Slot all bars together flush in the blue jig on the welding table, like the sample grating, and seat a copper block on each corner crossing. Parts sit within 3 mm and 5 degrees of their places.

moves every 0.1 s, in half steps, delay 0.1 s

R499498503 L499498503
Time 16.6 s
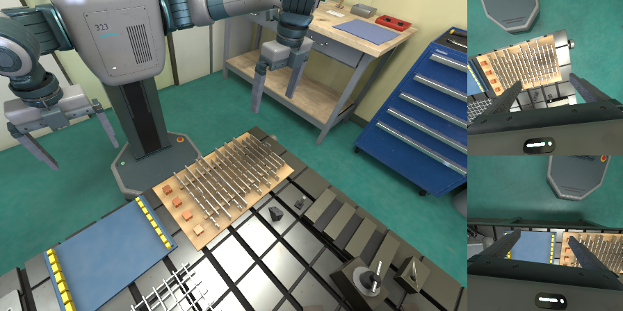C550 R409611338500600500582500557128e329556316 L532594381500600500582500557128e551540463

B500504506
B499513521
B498523538
B498529546
B499527542
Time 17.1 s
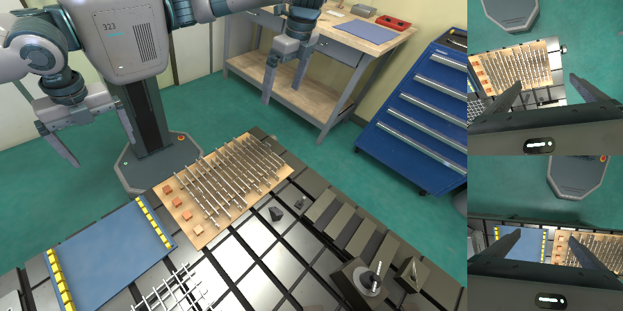C550 R424611344500600501577499563128e341556315 L543594396500600501577499563128e555540476

B499518528
hold
hold
R490502493
hold
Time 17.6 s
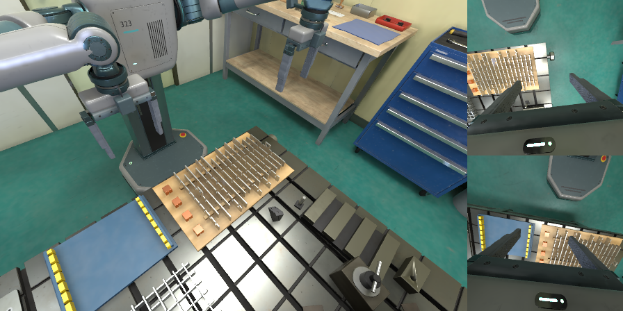C550 R436611350500600500573500568128e360556316 L551594409500600500573500568128e559539494

hold
hold
hold
hold
R504506498500500500460 L500498511
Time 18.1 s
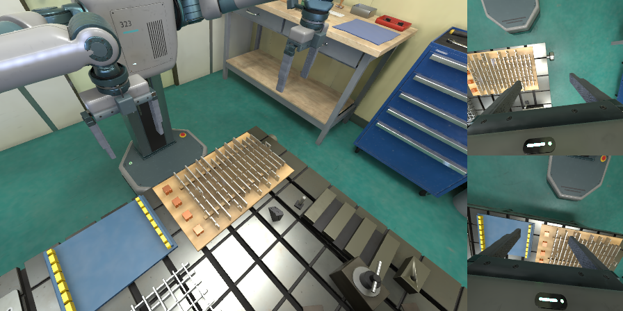C550 R437611350500600500573500568128e361556316 L553594410500600500573500568128e560540494

R515514495500500500460 L504498524
R532532488500500500460 L512498552
R548546481500502500460 L517498578
R561564475500502500460 L525498605
R573572472499502498463 L528498626
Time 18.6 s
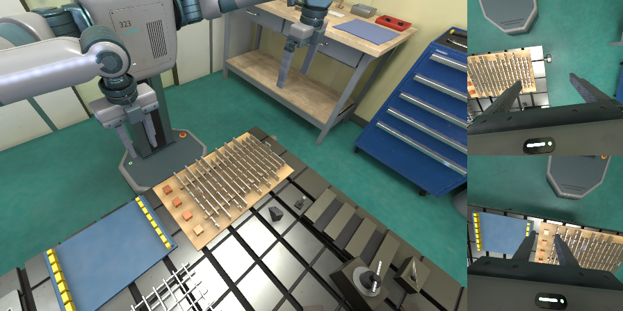C550 R444618347499600501573500568040e366559316 L555594420500600500573500568128e561541504

R578580469 L532498639e496524629
R580582468497502499500 L532498645
R582582468 L532498645
R581582466497502499500e574540504 L532500644
R581584466499502498500e570540506 L528500632
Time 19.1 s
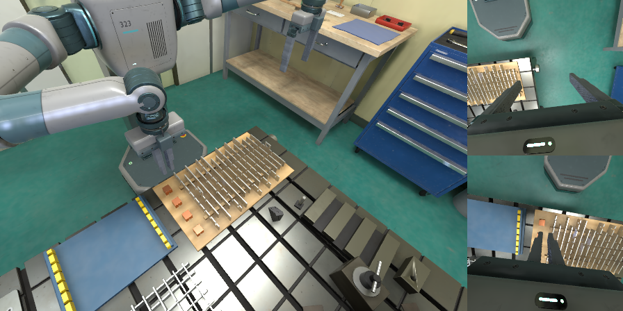C550 R458632342499600500574500567013e376566315 L561594445500600499573500568128e560546525

R581582466 L524500616
R573580467499502498500 L518498588
R566576471 L513496562
R549564478 L505496535
R533552485 L501498517
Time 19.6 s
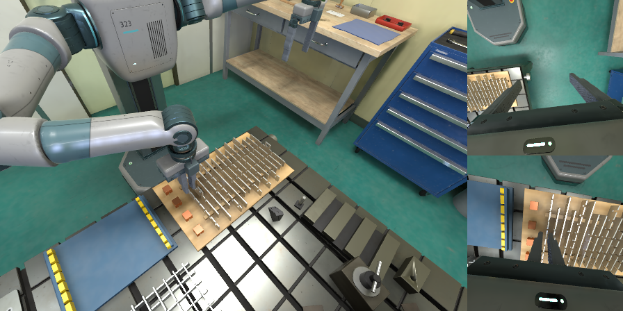C550 R473648336499600501575500566013e389574317 L566594464500600499573500568128e555552544

R516536491
R506522495
R500512500499502498500
hold
R498500501
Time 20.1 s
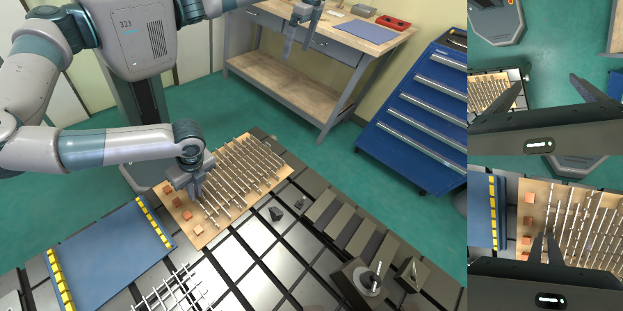C550 R476654334499600500575500566013e393578317 L566594465500600500573500568128e555553545

hold
hold
hold
L496496500
R498496501 L494494501
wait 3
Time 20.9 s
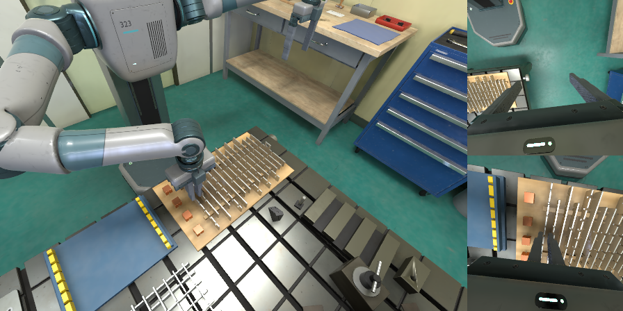C550 R476654334500600500575500566013e393578317 L566594465500600500573500568128e555553545

hold
R497502497
R496508495
R494518496
R495524498
R497524499
R497520499
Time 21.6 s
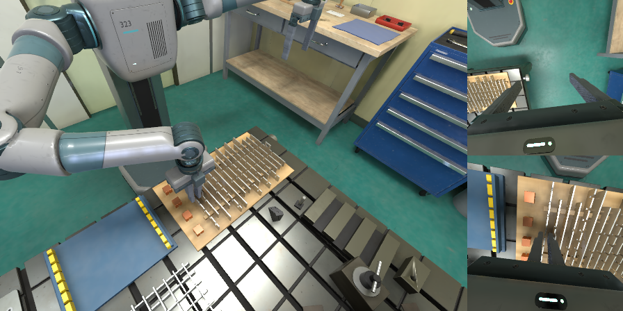C550 R475657334500600500575500566013e392579317 L566594465500600500573500568128e555553545

R498514501
hold
hold
R497500499499500498487
hold
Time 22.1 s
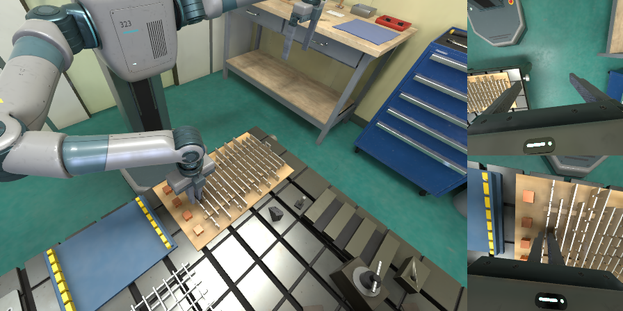C550 R475659334500600500575500566002e392581318 L566594465500600500573500568128e555553545

hold
R498498501
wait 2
R498488501
R498474501
R497448499
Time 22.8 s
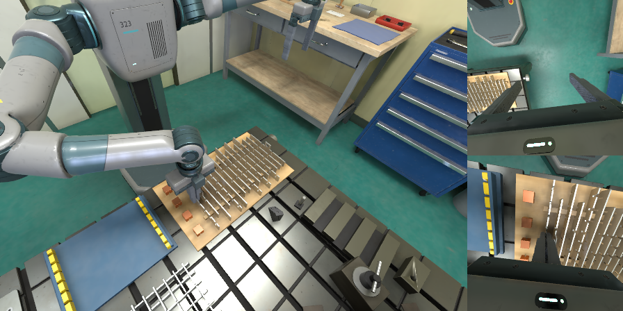C550 R475658334500600500575500566003e392581317 L566594465500600500573500568128e555553545

R497428499
R496414500
R494412496500504500500
R487430486501512502500
R478450470500522500500
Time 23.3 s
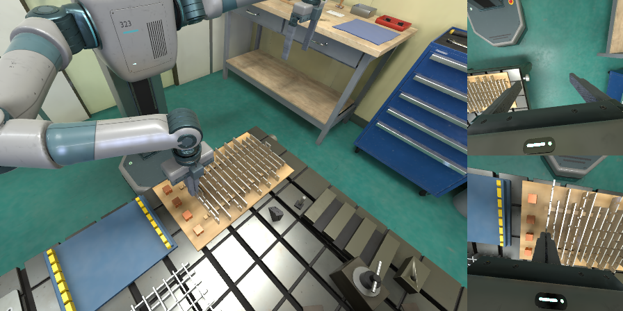C550 R475645333500600500576500565003e391575317 L566594465500600500573500568128e555553545

R465472456501534502500
R458486445500544500500
R452492438500550500500e452492491
R452496436500552500500
R451496434500554500500
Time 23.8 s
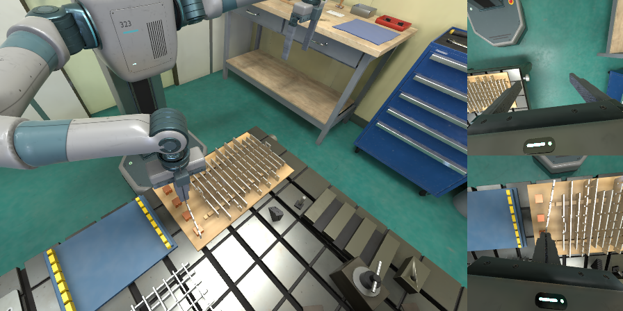C550 R468641323500600500591500541003e383571316 L566594465500600500573500568128e555553545

R451498434500554500500
R449498435500554500500 L498498501
R449498435498554501500
R449498435497554499500
R451498434497554499500
